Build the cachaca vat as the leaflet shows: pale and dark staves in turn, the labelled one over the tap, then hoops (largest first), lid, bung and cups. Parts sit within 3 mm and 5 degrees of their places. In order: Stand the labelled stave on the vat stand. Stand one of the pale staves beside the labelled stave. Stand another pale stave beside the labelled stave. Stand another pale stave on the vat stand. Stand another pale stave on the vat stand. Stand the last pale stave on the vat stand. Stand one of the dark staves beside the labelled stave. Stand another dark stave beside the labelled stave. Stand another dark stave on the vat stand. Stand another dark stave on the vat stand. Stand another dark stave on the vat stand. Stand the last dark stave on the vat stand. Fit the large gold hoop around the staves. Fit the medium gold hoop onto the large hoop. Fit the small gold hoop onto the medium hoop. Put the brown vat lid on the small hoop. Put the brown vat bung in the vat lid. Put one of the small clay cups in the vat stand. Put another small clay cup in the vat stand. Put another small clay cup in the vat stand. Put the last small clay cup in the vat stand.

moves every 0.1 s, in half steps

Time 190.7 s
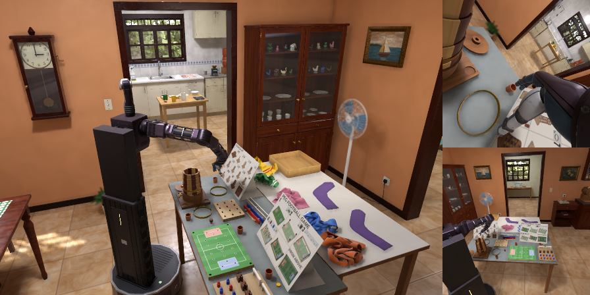C522 R491742722513599506454501589081t512492604i520587605m505587605r492533555l482533550e472649662

R496628499501530493500
R494616497501520496500
R494600497500514497500
R494576497
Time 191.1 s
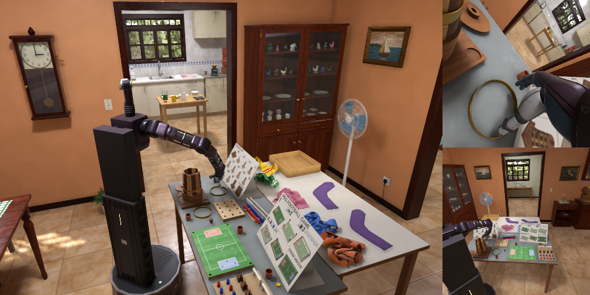C522 R491764722516599504466502594081t512492604i520587605m505587605r492533555l482533550e469665670

R494552497
R496526499
hold
hold
hold
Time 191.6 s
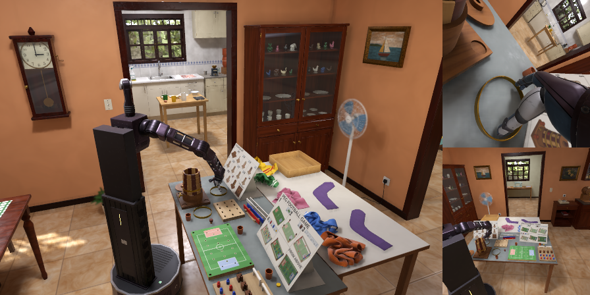C522 R491769722517599504466502594081t512492604i520587605m505587605r492533555l482533550e467671672

R497500500
Rt502506501i498507497m498508499
Ri499513494m498511498
Rm499510498
hold
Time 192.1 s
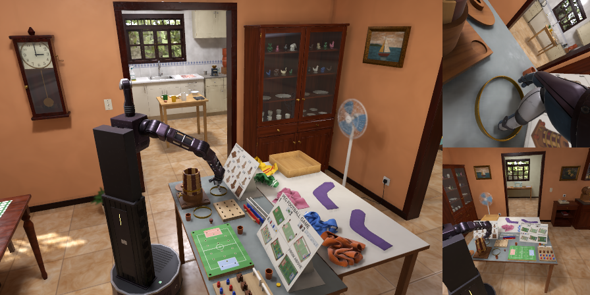C522 R490769722517599504466502594081t514497605i519598600m503597604r492533555l482533550e467671672

hold
Rm500501500
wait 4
R498506496i500498501
R498512493
R498516496
